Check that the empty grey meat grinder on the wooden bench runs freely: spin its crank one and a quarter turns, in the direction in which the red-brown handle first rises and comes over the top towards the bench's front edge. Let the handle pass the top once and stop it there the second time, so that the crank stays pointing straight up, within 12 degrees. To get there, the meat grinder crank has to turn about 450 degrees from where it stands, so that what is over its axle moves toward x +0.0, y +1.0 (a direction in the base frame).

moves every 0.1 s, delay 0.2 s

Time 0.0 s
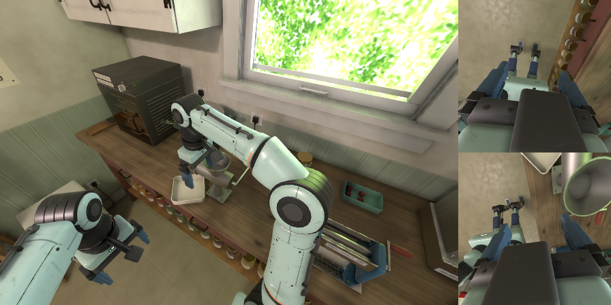C543 R476611342500600500553500585094e531567293 L436626286500600500553500585094e450570212

hold
R508500502501500501500
R519501506502500503500
R536502511504500506500
R551503516506500509500
R561506519507500511500
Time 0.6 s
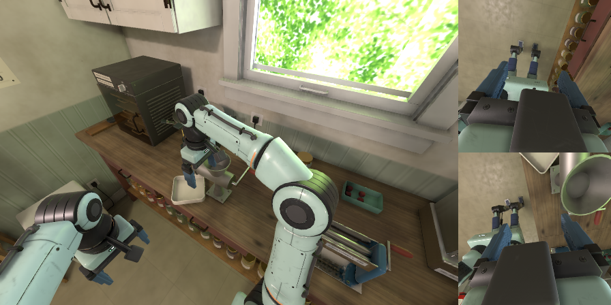C543 R479611343499600501553500585094e533567292 L436626286500600500553500585094e450570212

R566508521507500512500
R567511522508500512500
R567513523508500512500
R566516524508500512500
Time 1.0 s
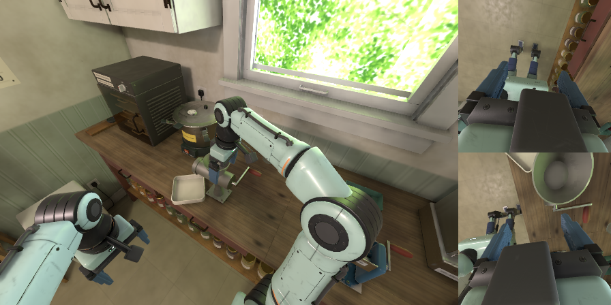C543 R494612348489599507553500585094e542565283 L436626286500600500553500585094e450570212

R565519525508500512500
R561521525508500512500
R556521523507500510500
R547519520506500509500
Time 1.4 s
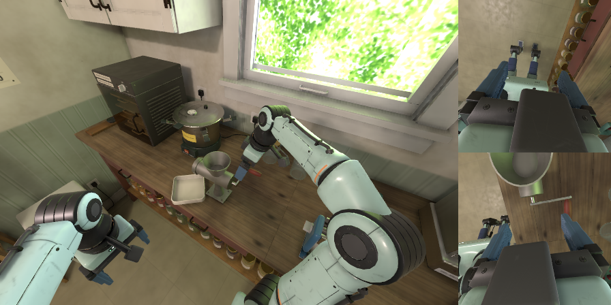C543 R516618356475596515553500585094e551567276 L436626286500600500553500585094e450570212

R537516516505500507500
R526512512
hold
R507503503501500501500
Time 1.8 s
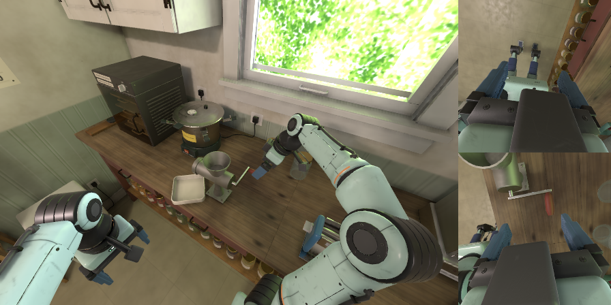C543 R530623362465591521552500585094e557569275 L436626286500600500553500585094e450570212

R502501501
hold
hold
R500502501
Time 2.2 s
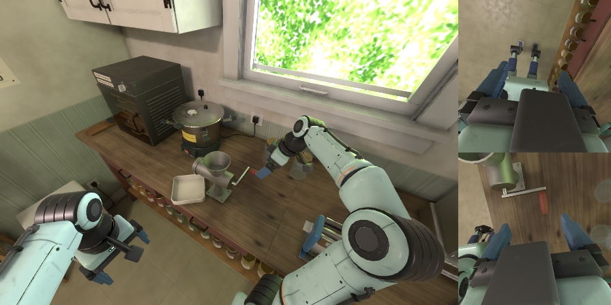C543 R533624364464591522552500585094e559569276 L436626286500600500553500585094e450570212

R498512508
R496526516
R493541524
R490551528500500500489
R488553526
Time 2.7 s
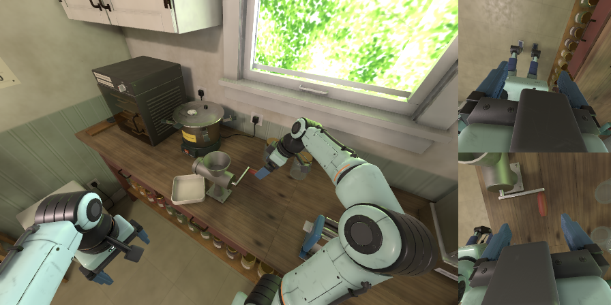C543 R532629366464591522552500585094e558569278 L436626286500600500553500585094e450570213

R487549521500501499480
R489538514
R491527509
R495516505
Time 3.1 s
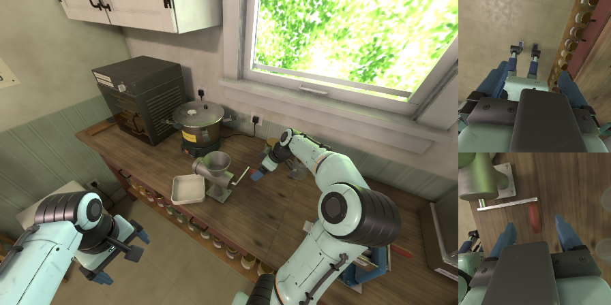C543 R529642373464591522552501585074e553570288 L436626286500600500553500585094e450570212

R497508503501500500500
hold
R500501500501500500460
R500500500500500500460
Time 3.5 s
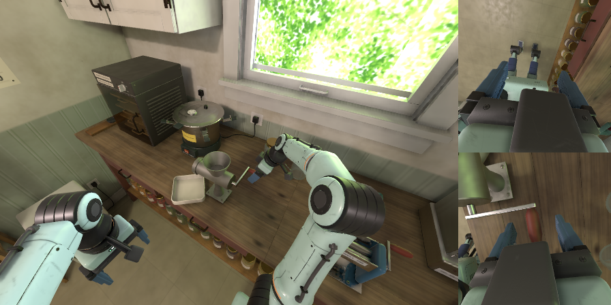C543 R527649375465591522553500585074e550570292 L436626286500600500553500585094e450570212

R500500500500500500460
R500500500500500500465
hold
hold
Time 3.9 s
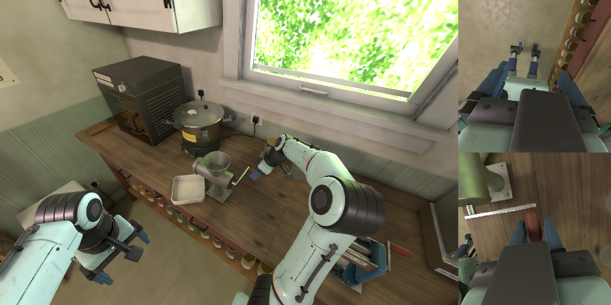C543 R527649375464591522553500585023e550570292 L436626286500600500553500585094e450570212

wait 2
R501492502
R501483502
R499470499
R496459494
R490452485500500501500
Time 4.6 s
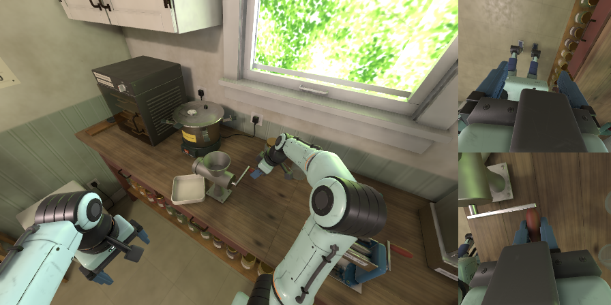C543 R527648375465591522553500585023e550570292 L436626286500600500553500585094e450570212

R484449475
R476451463
R470459453
R465471445
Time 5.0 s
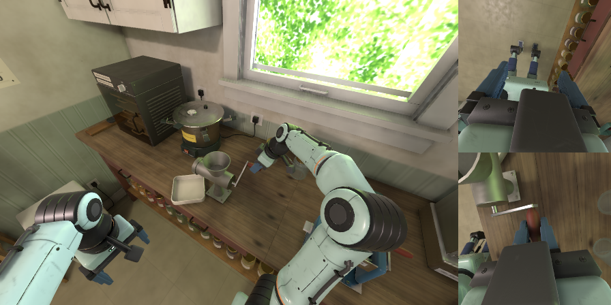C543 R524634371465591524553498585024e553569285 L436626286500600500553500585094e450570212

R462485441
R462499441
R463511443
R465523446
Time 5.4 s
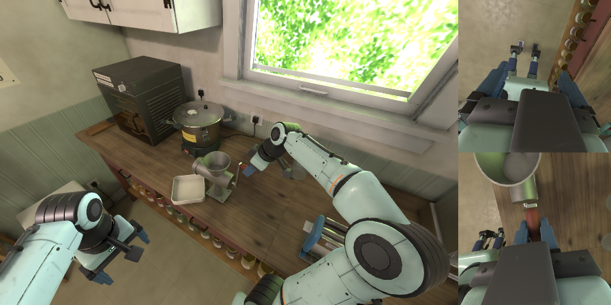C543 R515624357465590524553498585024e558569273 L436626286500600500553500585094e450570213

R468534450
R473544458
R478552466
R485558477
